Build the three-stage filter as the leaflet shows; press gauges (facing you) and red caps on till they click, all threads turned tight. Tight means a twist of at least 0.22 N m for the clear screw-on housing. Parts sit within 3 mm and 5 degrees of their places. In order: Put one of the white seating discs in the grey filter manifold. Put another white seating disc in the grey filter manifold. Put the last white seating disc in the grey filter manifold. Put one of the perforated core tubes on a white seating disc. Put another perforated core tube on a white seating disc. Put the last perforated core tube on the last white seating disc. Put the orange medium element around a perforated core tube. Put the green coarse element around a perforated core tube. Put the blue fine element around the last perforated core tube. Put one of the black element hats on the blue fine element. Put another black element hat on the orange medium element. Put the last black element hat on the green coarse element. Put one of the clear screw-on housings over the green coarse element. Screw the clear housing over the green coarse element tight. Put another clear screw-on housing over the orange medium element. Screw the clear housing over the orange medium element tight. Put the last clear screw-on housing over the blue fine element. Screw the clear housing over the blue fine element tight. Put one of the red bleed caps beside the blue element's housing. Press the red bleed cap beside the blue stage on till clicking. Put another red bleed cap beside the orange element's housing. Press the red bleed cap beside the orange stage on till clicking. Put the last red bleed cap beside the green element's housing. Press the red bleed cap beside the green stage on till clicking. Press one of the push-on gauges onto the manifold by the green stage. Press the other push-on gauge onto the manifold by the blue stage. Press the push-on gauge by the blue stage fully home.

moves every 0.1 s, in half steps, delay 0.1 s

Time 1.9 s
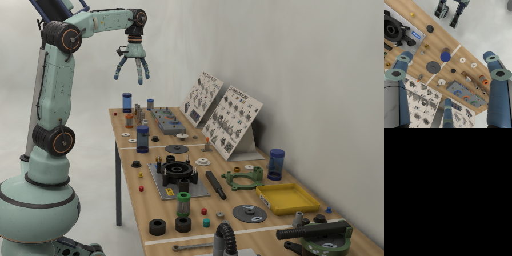C518 R443576653500600501458499591142t500418647i571541647m429541647e390531586

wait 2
R500502500e498494499
Re498488499
Re496480499
Re496476499
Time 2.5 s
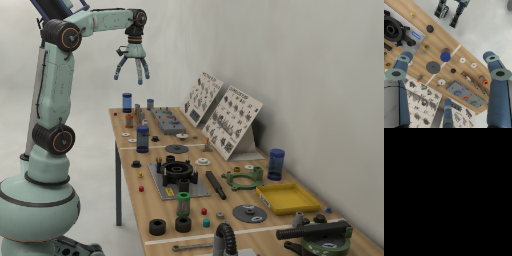C518 R443576653500600501458499591142t500418647i571541647m429541647e389529586

Re495472496
R500502500e495468496
Re497464497
Re496462499
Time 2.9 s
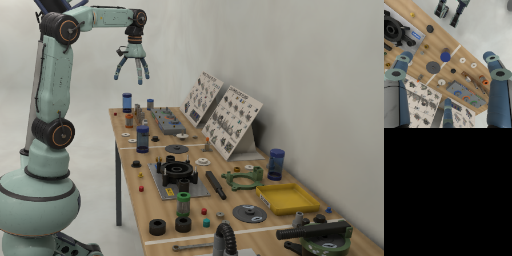C518 R443576653500600501458499591142t500418647i571541647m429541647e388522586

Re496460499
Re496458499
Re498458499
Re498458499
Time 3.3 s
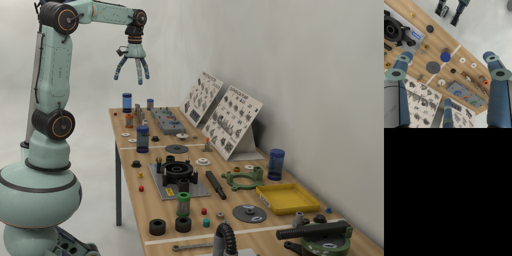C518 R443576653500600501458499591142t500418647i571541647m429541647e388513586

Re499456502
Re499456502
Re501460502
R498500499e501466502
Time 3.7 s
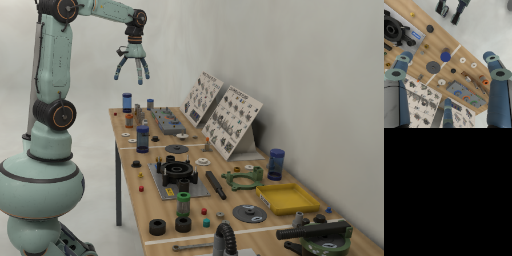C518 R443576653500600501458499591142t500418647i571541647m429541647e388504586

R498498499e501470502
Re501476502
R500498500
R500498500e500490500
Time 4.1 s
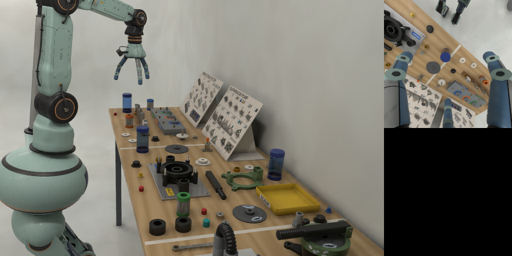C518 R443576653500600501458499591142t500418647i571541647m429541647e388499587

hold
hold
hold
hold
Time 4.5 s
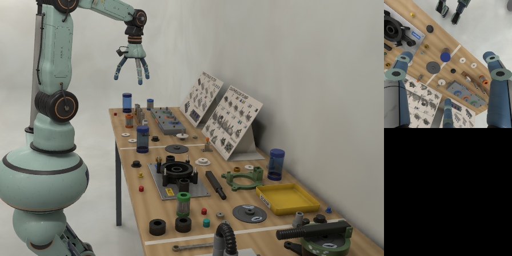C518 R443576653500600501458499591142t500418647i571541647m429541647e388498587

hold
R524500495500510500500t500505500i495497500m505497500
R551502490500520500500t500512500i490494500m510494500
R570504487500528500500i490494500m510494500
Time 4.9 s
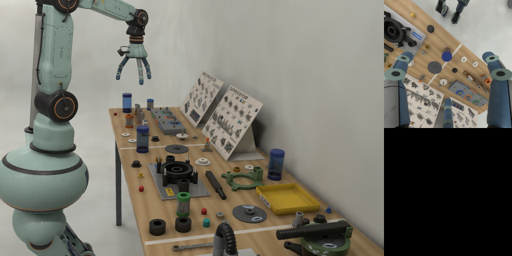C518 R446576652500600501462499593142t500421647i568539647m432539647e389498588

R584504485500532500500t500510499i491495499m509495499
R589506482500534500500t500506500i491495500m509495500
R591506483499536498500t500505500i490495500m510495500
R591504483499536498500t500505500i490494500m510494500
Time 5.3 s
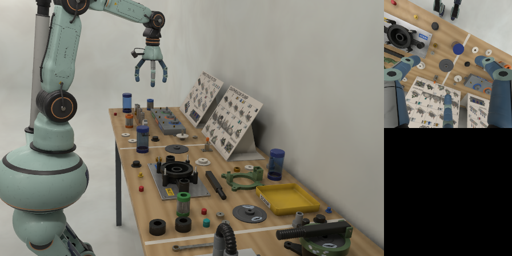C518 R467577648500600501489499599112t500434647i554531647m446531647e399500596

R588504484501536498500t500507500i490494500m510494500
R589506482501536498500t500508500i490494500m510494500
R587506482499534498500t500508500i490494500m510494500
R577504485499530498500t500508500i490494500m510494500
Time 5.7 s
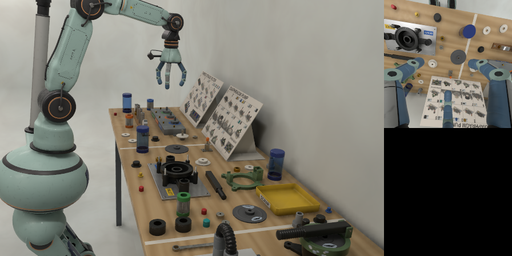C518 R484578645500600501513499599091t500442647i544525647m456525647e408503601

R566504488499526498500t500508500i490494500m510494500
R537502494501516498500t500509500i490494500m510494500
Rt500510500i495497500m505497500
Rt500512500i496498500m504498500
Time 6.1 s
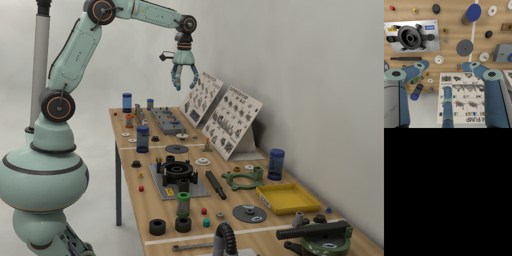C518 R496579643500600501529499596064t500453647i532518647m468518647e418507604

Rt500512500
R500500500t500504499i492495498m508495498
Rt500514496i479488492m521488492
Rt500505499i494497498m506497498 B501500499
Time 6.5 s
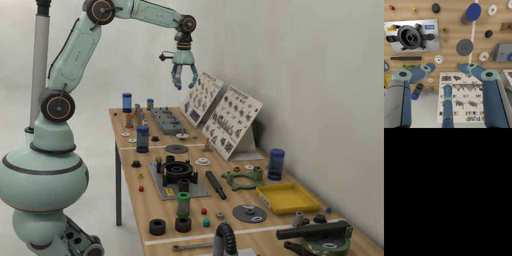C518 R495579643501600501529499596051t500463646i528516646m472516646e418507604

Rt500501501i506503502m494504502 B509503492
Ri512507504m488507504 B523508480
B537512467
B546515460
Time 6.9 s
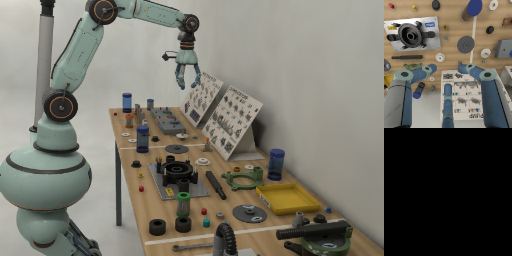C518 R501578642501600501532498595050t500466646i528516646m472516646e421507606

B546515460
B538512467
B524508478
hold
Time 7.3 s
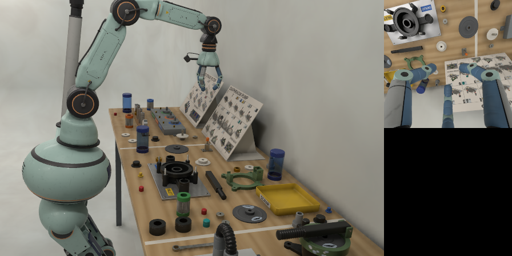C518 R524580643501600500543499590052t500466647i529517646m471517646e440507616

hold
hold
hold
hold
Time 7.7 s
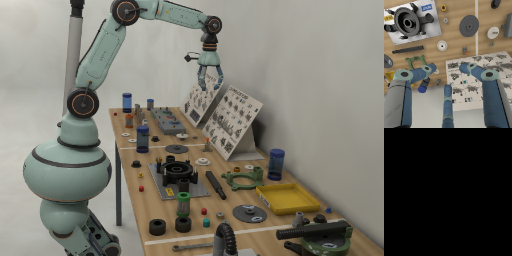C518 R522579642501600501543499590052t500466647i529517646m471517646e440507616

hold
hold
R517516492500506500500
R538536487500514500500
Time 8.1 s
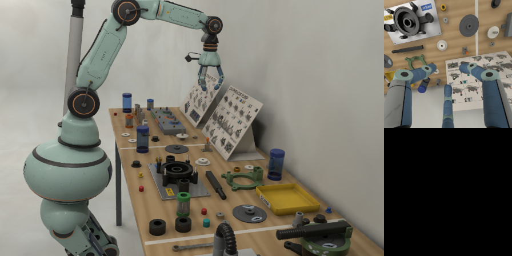C518 R524580642501600501545499589052t500466647i529517646m471517646e441508616

R557554481500522500500
R570564475500528500500
R574568471500528500500
R574570471500528500500
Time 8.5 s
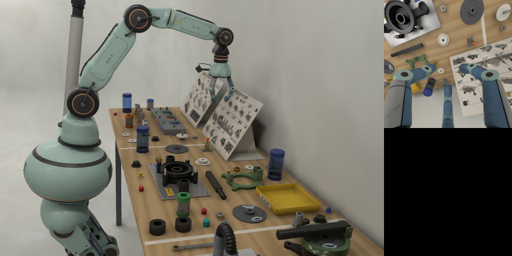C518 R538593637500600501560500580052t500466647i529517646m471517646e455516617

R574570473498530498500
R572570473498530498500
R572572473500530498500
R572574475500528498500
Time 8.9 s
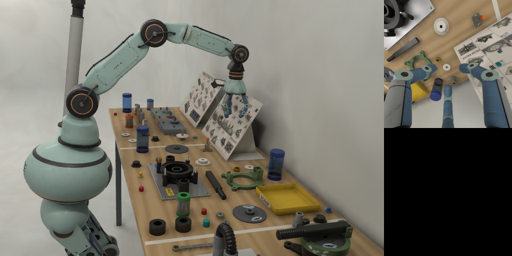C518 R552607631500600500575500566052t500466647i529517646m471517646e466526617

R568576475500528498500
R564580476500528500500
R557586479500530500500
R549590482498528498500
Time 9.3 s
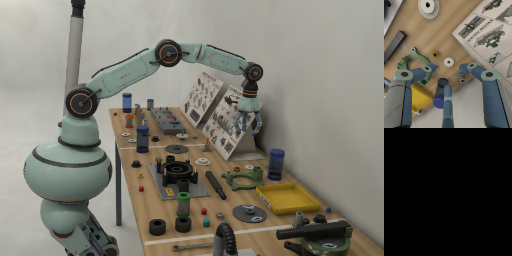C518 R568626626499600500589501546052t500466647i529517646m471517646e483548615

R534584488498518498500
R519574494
R508552497
R502526498
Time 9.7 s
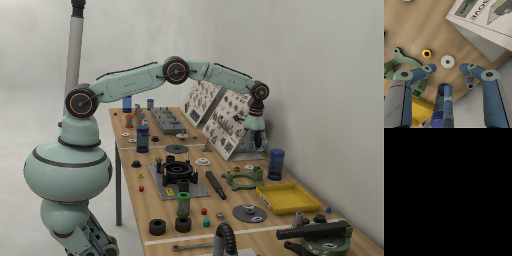C518 R573642624499600500592501539052t500466647i529517646m471517646e489561614

R500510500500500498500
R500506502
hold
hold
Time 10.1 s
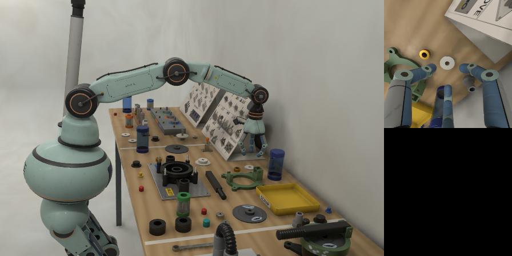C518 R573644624500600500592500539052t500466647i529517646m471517646e489561614

hold
R500516498
R501534496
R501546496
R500548498
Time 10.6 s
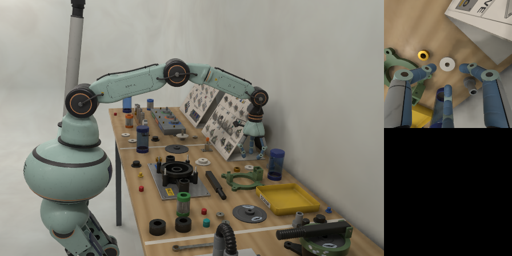C518 R573647623500600500592500539052t500466647i529517646m471517646e489562614

R500546498
R500544500
R500530500
R500518500
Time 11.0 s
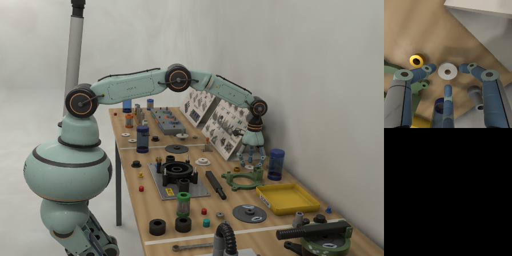C518 R573657623500600500592500539052t500466647i529517646m471517646e491567614

hold
R500504500
hold
Ri501501501
Rm499501501
hold
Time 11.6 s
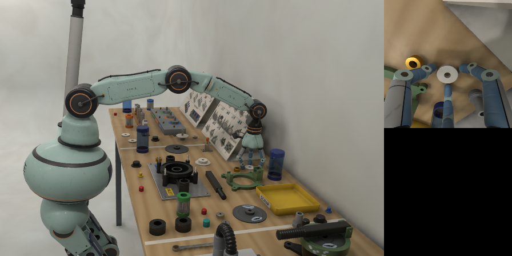C518 R573659623501600500592500539052t500465647i529516646m471517647e491568614

hold
Rt500505500i496498500m504498500
R498502500
Rt500505500
R500502500t500505500i496498500m504498500
Rt500505500i496498500m504498500
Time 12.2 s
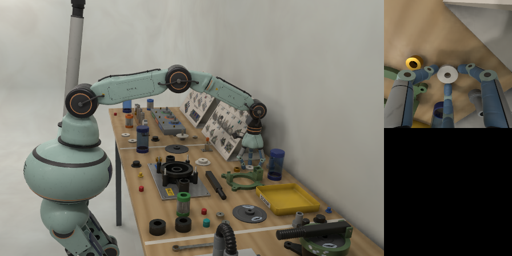C518 R573659623500600500592500539043t500471647i526515646m474515646e491568614

Rt500505500i496498500m504498500
Rt500501500i499500500m501500500
Rt500503498i495497498m505497498
Rt500506497i493496497m507496497
hold
Ri493496498m507496498
hold
Rt500505499
hold
R500498500
R498480500
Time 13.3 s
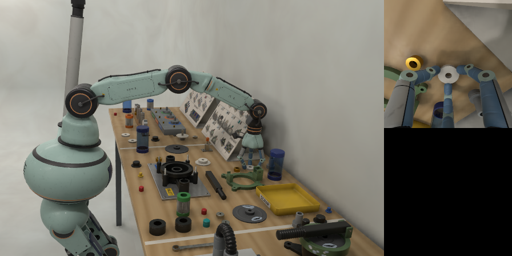C518 R573659623500600500592500539038t500474646i524514646m476514646e491568614

R498456500
R496432501
R494416503500498500500
R489408505500492500500
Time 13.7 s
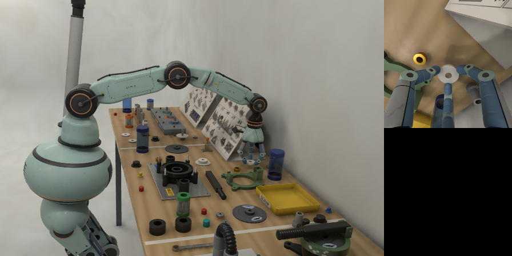C518 R572651623500600500592500539038t500474647i524514646m476514646e489563614

R489406505500486502500
R489406505500484502500
R487408506500486500500
R487408506500486500500
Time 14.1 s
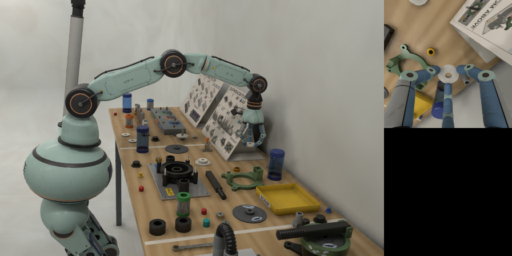C518 R570628624500600500588500548038t500474647i524514646m476514646e484549615

R487410504500486502500
R489422505500488502500
R492440503500490502500
R496468501
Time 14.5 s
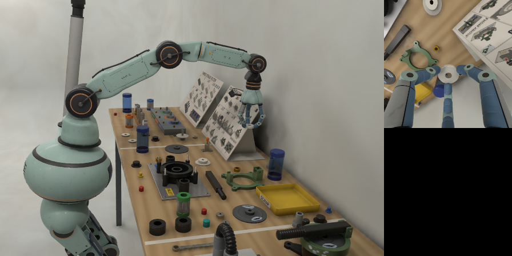C518 R567609626500600500583500556038t500474647i524514646m476514646e481544615

R498490500500498500500
R500500500
hold
hold
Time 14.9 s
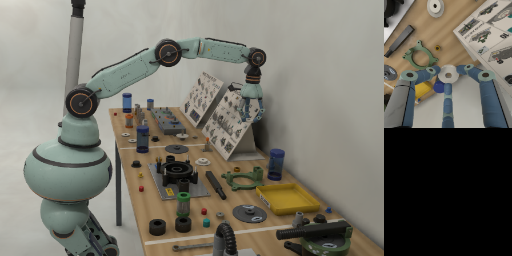C518 R567607626500600500582500558038t500474647i524514646m476514646e480543615

B500501501
B499504502
B499507504
B499510506
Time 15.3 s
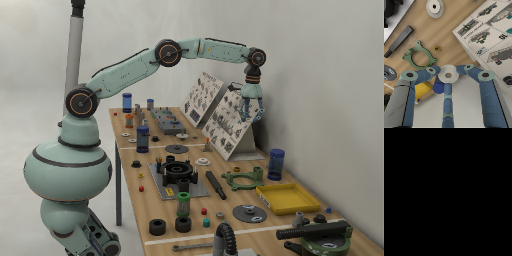C518 R566607627500600500582500558038t500474647i524514646m476514646e480543616

B499512508
B499515509
B499518511
B499520512
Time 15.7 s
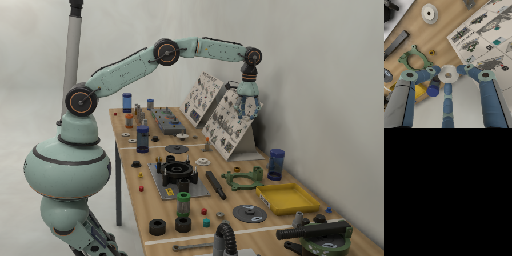C518 R564607636500600500580500560038t500474647i524514646m476514646e478543622

B498523513
B498525515
B498527517
R500500502 B497529518
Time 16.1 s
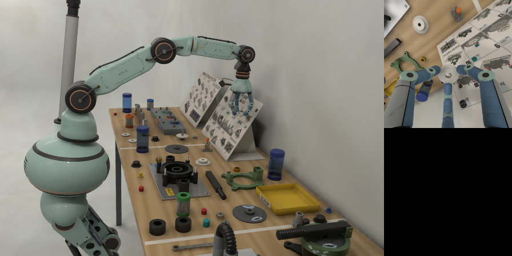C518 R558607655500600500577500564038t500474647i524514646m476514646e472543638

Rm506495498 B497531518
B497533519
B497535521
B497536522
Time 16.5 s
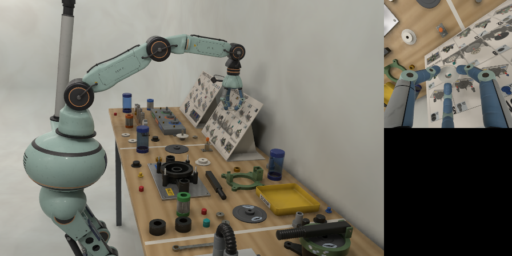C518 R549607678500600500573500568038t500474647i524514646m476513647e465543655

B497536522
B497537522
B496538523
B496539523
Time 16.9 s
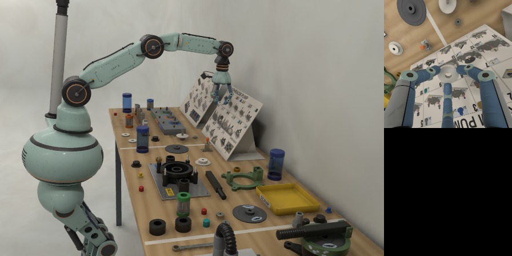C518 R538607703500600500568500573038t500474647i524514646m476513647e455543674

B497539523
B497540524
B496540524
B496539524
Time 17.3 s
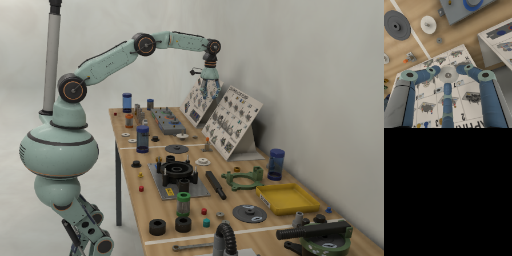C518 R524607728500600500563500578038t500474647i524514646m476513647e444543694

B496539524
B497539523
Rt500506498i494496498m507496497 B497538522
B497536522
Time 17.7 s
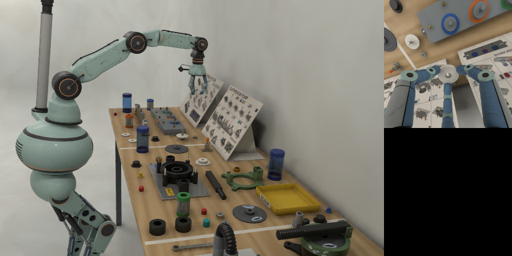C518 R508607752500600500557500582038t500474647i524514646m476513647e431543712

B497535521
B497533520
B497532519
B497531518
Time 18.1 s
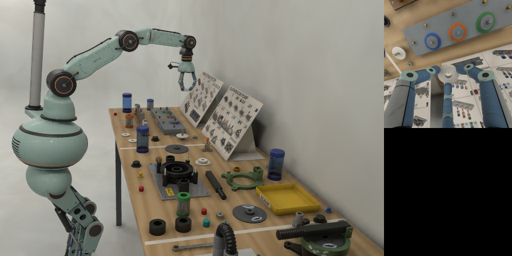C518 R494607772500600500552500585038t500474647i524514646m476513646e419543727

B498529517
B498526516
B498524515
B498522514
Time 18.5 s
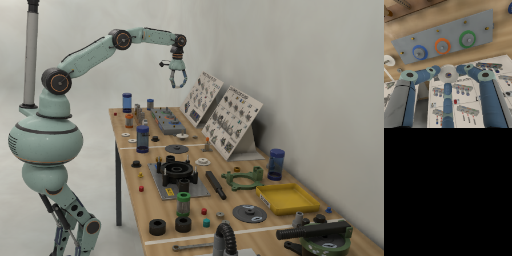C518 R481607787500600500548500588038t500474647i524514646m476513646e408543739

B498519512
B499517510
B499514508
B499512507
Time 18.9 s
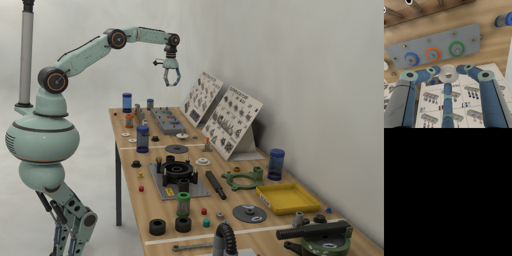C518 R472607796500600500545500589038t500474647i524514646m476513646e402543746

B499509505
B500506503
hold
hold
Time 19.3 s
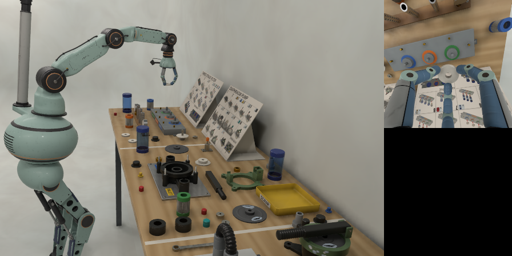C518 R469607800500600500544500590038t500474647i524514646m476513646e399543748

hold
hold
hold
hold
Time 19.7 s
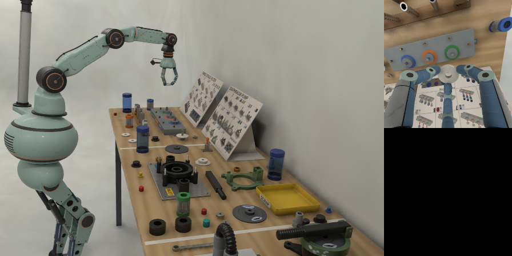C518 R469607799500600500544500590038t500474647i524514646m476513646e399543748

hold
R501524506500494500500
R500552510500488500500
R502578514500484500500
R504590515500480500500
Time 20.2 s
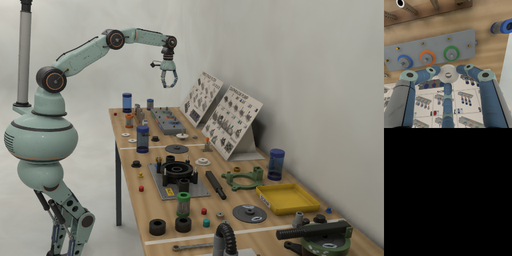C518 R470614801500600500539500592038t500474647i524513646m476513646e400546750

R502590514500480500500
R500580510500484500500
R499558504500488500500
R500538500
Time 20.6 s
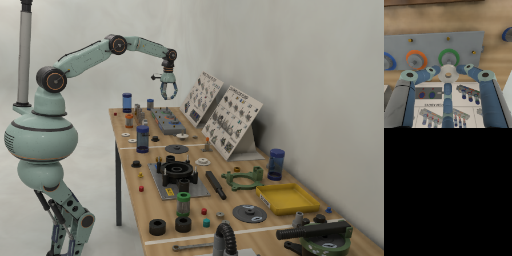C518 R470633803500600499526501597038t500474647i524513646m476513646e402553752

R500526500
R500520500
R500510500
Rm507497498
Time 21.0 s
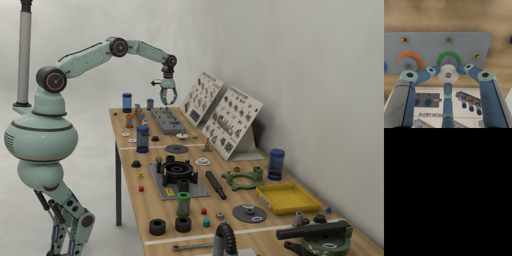C518 R470638803500600499525501597038t500474647i524513646m476513646e403555753

R500500500
hold
hold
hold
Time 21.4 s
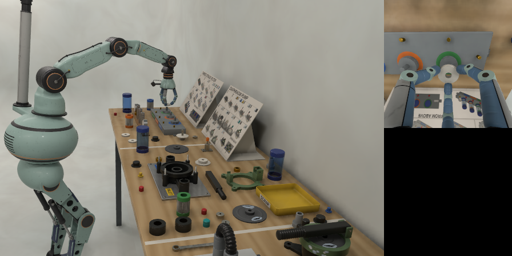C518 R470639803500600499525500597038t500474647i524513646m476514646e403555753

R500510500502500501500
R499520502
R500524500
R500524500
R500524500
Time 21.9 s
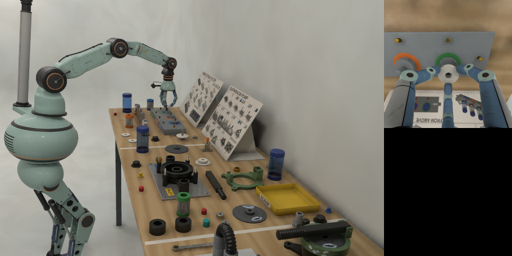C518 R470642804499600500525500597038t500474647i524513646m477514646e404556753

R500522500
R500518500
R500512500m506495498
R500506500
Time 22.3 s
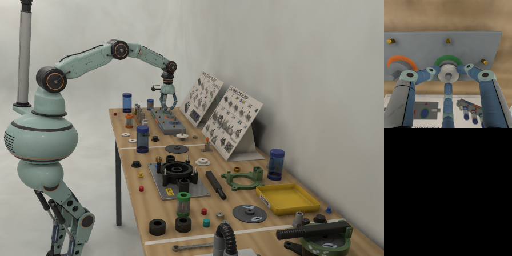C518 R470647804499600500525500597038t500474647i524513646m477514646e404558754

R500504500
hold
hold
R500504500
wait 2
R500502500t500503499i496498499m503498499
R500500500t500499500i499500500m501500500
Rt500498500i502501500m498501500
Rt500496500i504502500m496502500
Rt500492500i506504500m494503500
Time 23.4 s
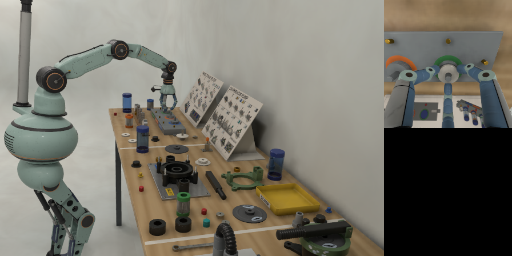C518 R470647804500600500525500597043t500472647i526514647m475515647e404558754

hold
Rt500496500i502502500
hold
R500496500
